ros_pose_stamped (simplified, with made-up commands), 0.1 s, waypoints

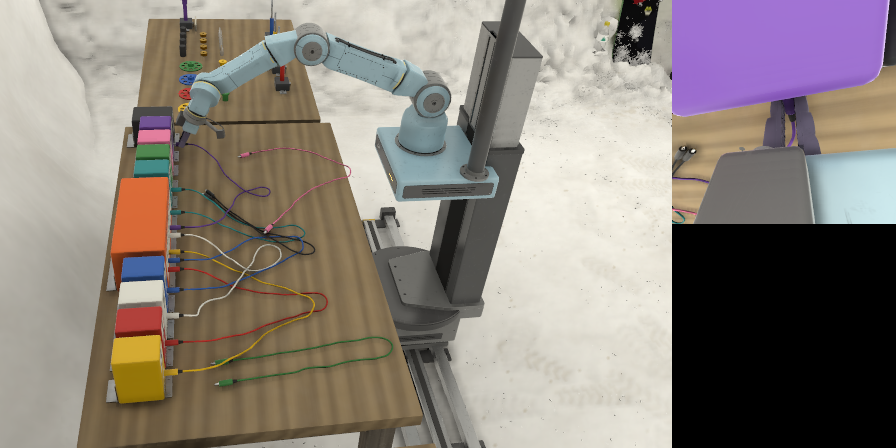R 812 -9 53, 42 0 -91, -1 -100 0, 11. Base. Camera 714 1769 1138, -17 -77 -62, -98 16 7
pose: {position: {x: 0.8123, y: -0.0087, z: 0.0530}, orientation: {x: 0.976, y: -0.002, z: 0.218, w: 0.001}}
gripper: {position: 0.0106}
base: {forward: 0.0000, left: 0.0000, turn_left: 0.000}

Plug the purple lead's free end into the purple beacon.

pose: {position: {x: 0.8257, y: -0.0088, z: 0.0531}, orientation: {x: 0.976, y: -0.004, z: 0.219, w: -0.004}}
gripper: {position: 0.0000}
base: {forward: 0.0000, left: -0.0003, turn_left: 0.000}
